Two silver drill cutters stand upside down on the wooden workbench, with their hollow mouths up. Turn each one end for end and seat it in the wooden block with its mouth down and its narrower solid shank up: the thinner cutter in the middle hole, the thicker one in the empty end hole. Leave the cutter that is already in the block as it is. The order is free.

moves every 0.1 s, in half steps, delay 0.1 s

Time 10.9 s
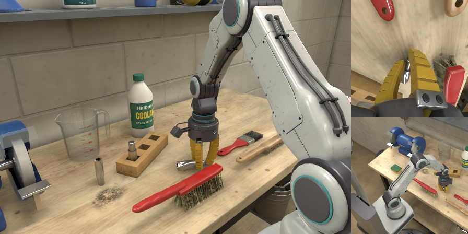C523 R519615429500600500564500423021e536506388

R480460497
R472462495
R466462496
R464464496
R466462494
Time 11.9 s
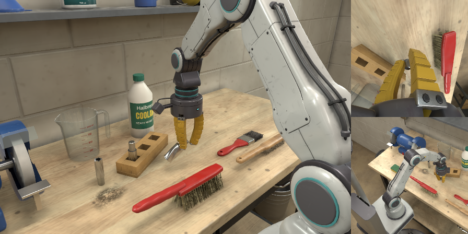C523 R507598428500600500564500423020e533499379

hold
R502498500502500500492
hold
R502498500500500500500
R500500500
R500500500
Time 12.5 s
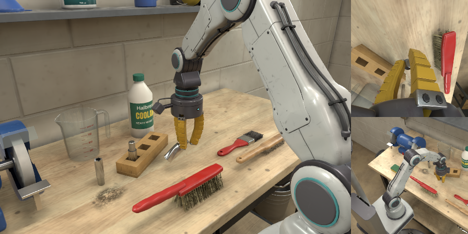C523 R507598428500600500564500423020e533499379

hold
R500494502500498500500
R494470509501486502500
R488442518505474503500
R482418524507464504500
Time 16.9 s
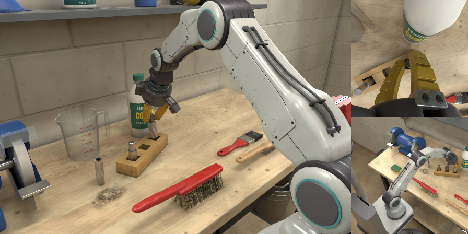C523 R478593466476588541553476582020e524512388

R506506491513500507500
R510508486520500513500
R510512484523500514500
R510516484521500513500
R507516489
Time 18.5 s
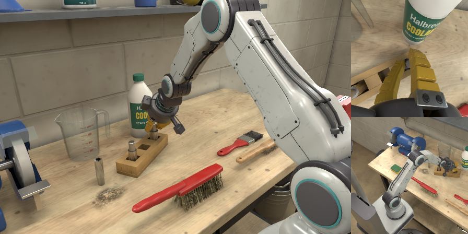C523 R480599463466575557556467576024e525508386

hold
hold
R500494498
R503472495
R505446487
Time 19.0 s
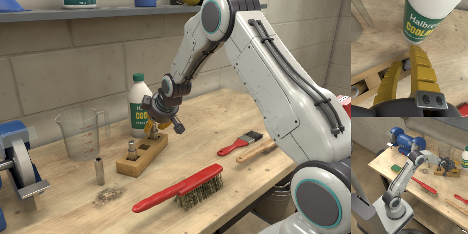C523 R480599463466575557556467576037e526508386

R499432471495504505503
R489436450486510507509
R473462430477514511500
R459488414470520513500
R451504404466522514500
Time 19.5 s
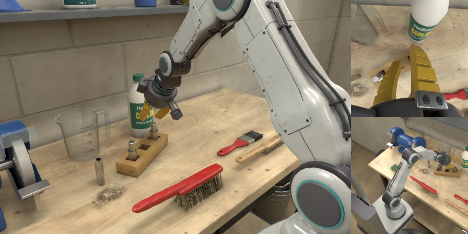C523 R479585454466577554561475575038e528498375

R451504404466524513500
R451504402467524509500
R449504402468524507500
R449504402468524505500
R449506404471524501500
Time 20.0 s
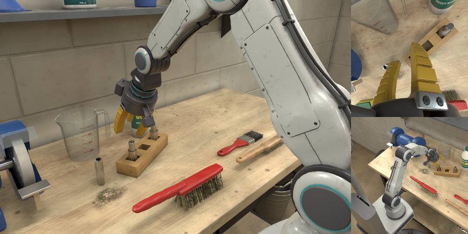C523 R465585426467588535579506561047e524494366

R451518414473522500500
R453530431478518499500
R463538458486512499500
R475538484
R488524497
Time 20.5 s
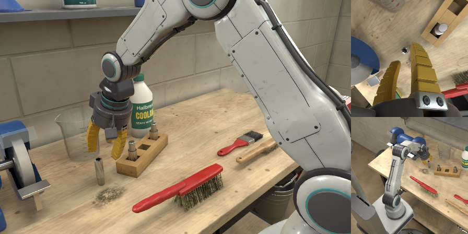C523 R454590408472594521588516544047e515497362

R497508497500500500500
hold
hold
R497516505500500500500
R492532508
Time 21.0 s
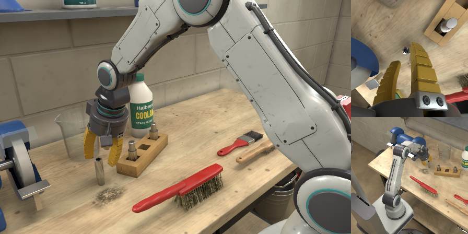C523 R452594406472594520589517543047e513499362

R491536510
R492530508
R494526507
R495522505
R497512503
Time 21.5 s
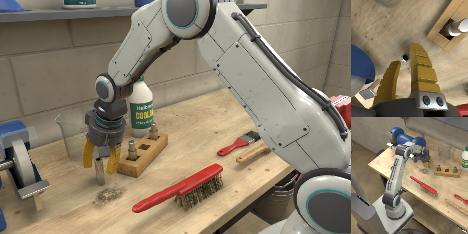C523 R450603408473594520589517543047e509504366

hold
hold
R501500502500500500460
R501500502500500500460
R502500500500500500460
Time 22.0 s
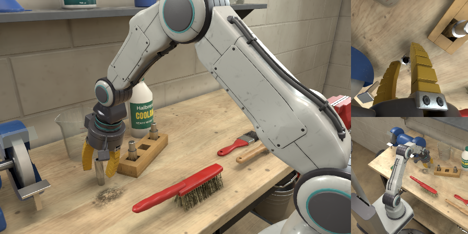C523 R449604409473594520589517543047e508505366

R502498500
hold
R502498500500500500460
hold
R502500500
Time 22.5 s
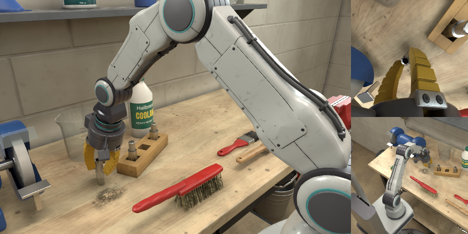C523 R449604409472594520589517543026e508505366

hold
hold
hold
hold
R517504490499500498500
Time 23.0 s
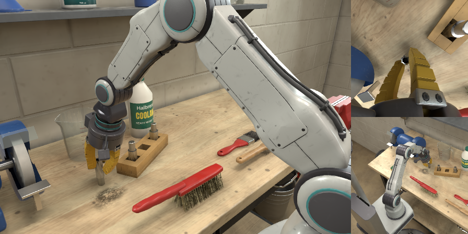C523 R449604409472594520589517543022e508505366

R532504479497500495500
R539508472492500490500
R539512474489500487500
R537518474487500485500
R537524476488500483500
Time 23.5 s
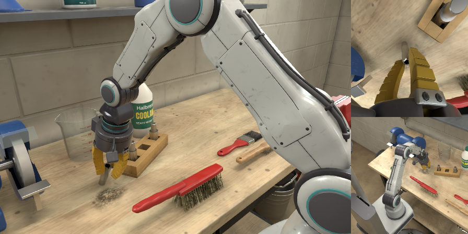C523 R457605403479596515590513542022e510502365

R532528479488500483500
R527532482488500483500
R522532485489500485500
R517530490491500487500
R512526493492500490500
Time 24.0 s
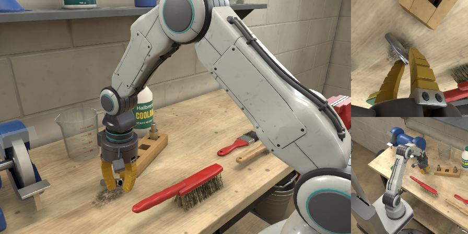C523 R464612398492600506591505541023e508505366

R509524496
R505514497499500498500
hold
hold
hold
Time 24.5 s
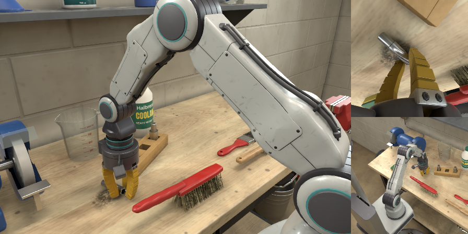C523 R466617397497600502591502541022e506509368

R501500502500500500523
hold
hold
hold
R502498500
hold
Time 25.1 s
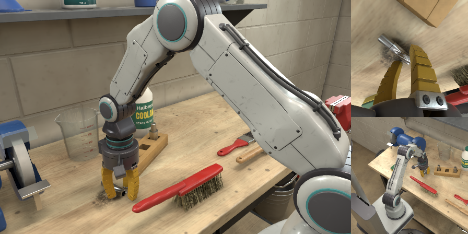C523 R466617397497600502591502541038e506509368

R500486502500496500500
R495464505500486500500
R487458511502472500497
R479474518502456500500
R475492521504446501500
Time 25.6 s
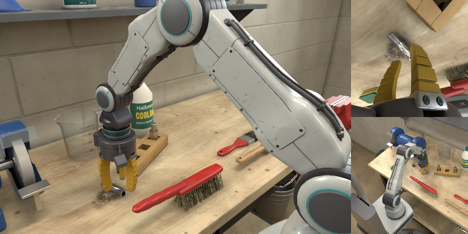C523 R463610398496600503584502554043e507507367

R472500522504442501500
R472500522504442501500
R472500522504442501500
R474500523506442501500
R474500523506442501500
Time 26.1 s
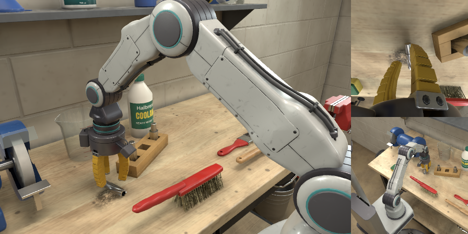C523 R455610404495600504544499590042e504511369

R479498520504450499500
R485500513504464501500
R492500508502478500500
R497500503
hold
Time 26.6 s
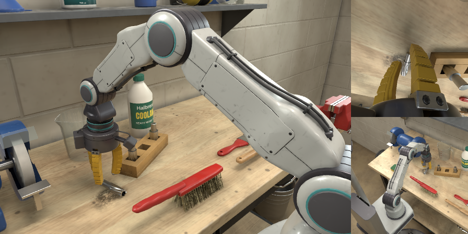C523 R451610408493600505510496599042e501515371

hold
R500512500
R500524500
R500528500
R502524500
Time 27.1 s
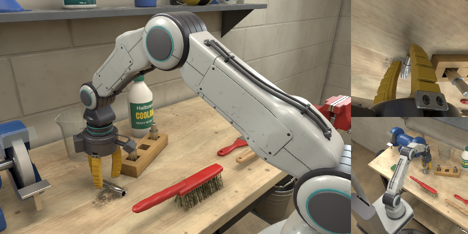C523 R450613407493600505510496599042e501517372

R502520500
R502516500
R502510500
hold
hold
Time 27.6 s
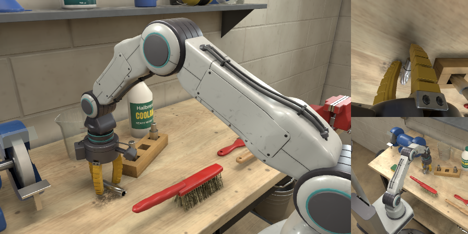C523 R450618407493600505510496599042e499520373

R502498500501500502475
hold
R502498500500500500500
hold
hold
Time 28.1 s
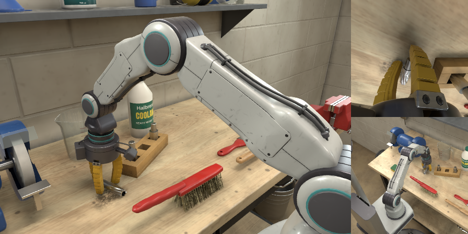C523 R450618407493600505510495599033e499519372

hold
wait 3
R502500500500500500493
R502500500500500500504
hold
hold
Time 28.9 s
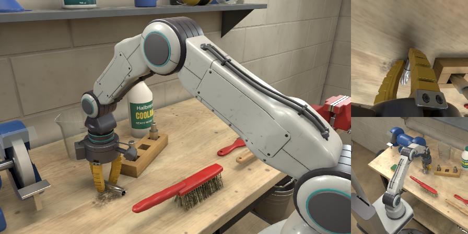C523 R450618407493600505510495599022e499519372

hold
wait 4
R502502500
hold
hold
R504490499
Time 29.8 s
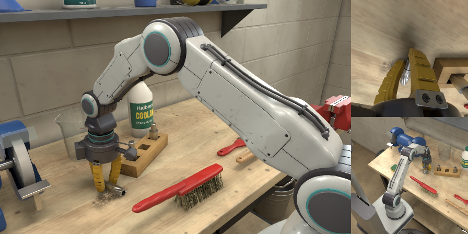C523 R450618407493600505510495599022e499519372

R507476497
R512462495500500500504
R517458490
R522458485
R527460482
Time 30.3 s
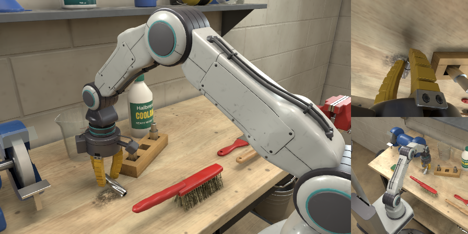C523 R452611406493600505510495599022e502514370

R531462481
R531462481
R522460487
R512464493
R504478499
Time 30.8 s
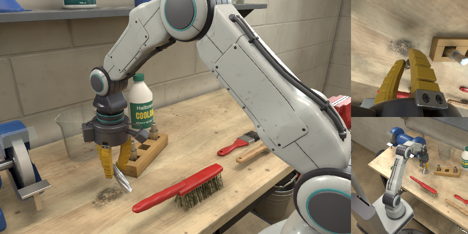C523 R459602401493600505510495599021e509504366

R502492500
hold
hold
R504470509503502503490
R506438518504504507500
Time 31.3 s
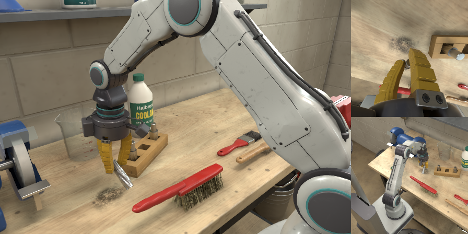C523 R460598401493600505510496599021e510503365

R510412527507506512500
R514408536511508515500
R521422560519512523500
R528448583529516534491
R532474598536520539491
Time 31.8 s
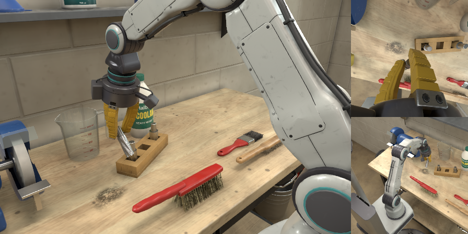C523 R463577412478596519520485597020e521493361

R535488605538522540492
R536494609540520538500
R536500607543518535500
R534526590536516529500
R527552568528512521500
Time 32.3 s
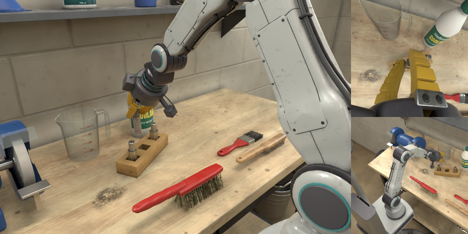C523 R471575439455569556546464581019e530490364

R517560541518508512500
R510550519509504506500
R505528505
R502510500
hold
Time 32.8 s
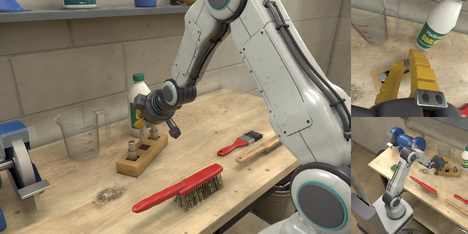C523 R473587446452559565553460575019e526498374

hold
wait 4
R500512500
R500524498
R500528498502500500500
R503526497503500503500
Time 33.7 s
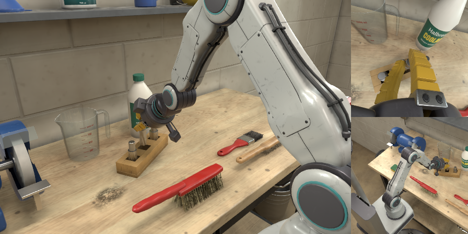C523 R473589446452559565553460575019e525500375

R502526499
R502528499
R502524500
R502518500
R500510500
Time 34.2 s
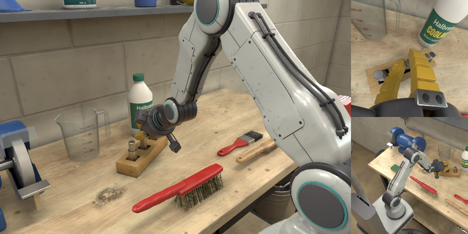C523 R473597446452557566553459574019e522504379

R500506500
hold
hold
R502500500500500500520
hold
hold
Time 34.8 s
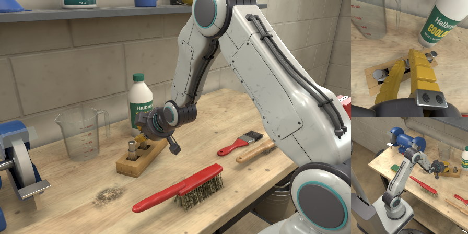C523 R473599446452557566553459574019e522505380

hold
hold
hold
R502496500500500500503
R505478495
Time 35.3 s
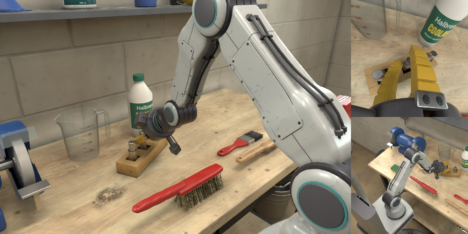C523 R473599446452557566553459574037e522505380

R509458490
R512442482
R518434477
R521428472
R524426469500500500518
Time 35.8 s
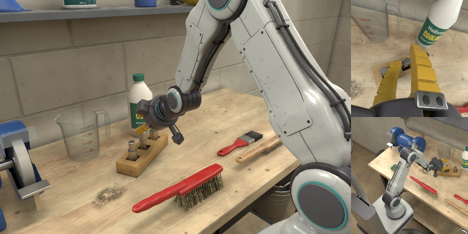C523 R476587442452557566553459574041e527497373

R527426465
R526430467
R520448476
R512466484
R506484493
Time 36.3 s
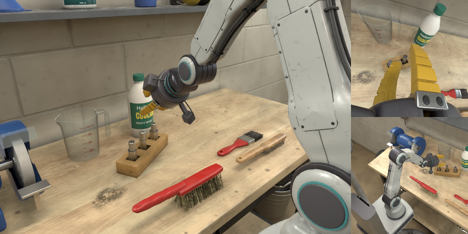C523 R482569434451557566553459574046e539485357

hold
hold
hold
hold
hold
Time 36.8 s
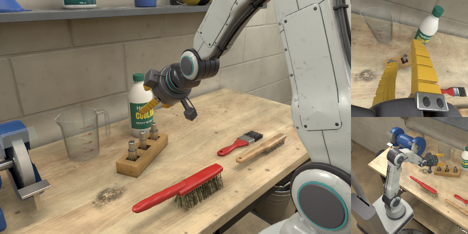C523 R483566433452557566553459574060e540484355

hold
hold
hold
hold
hold
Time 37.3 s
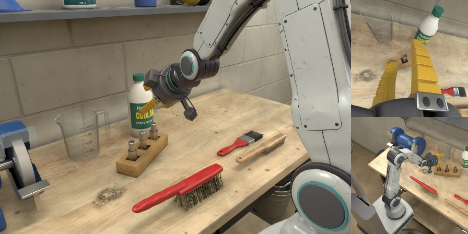C523 R483566433452557566553459574060e540484355

done
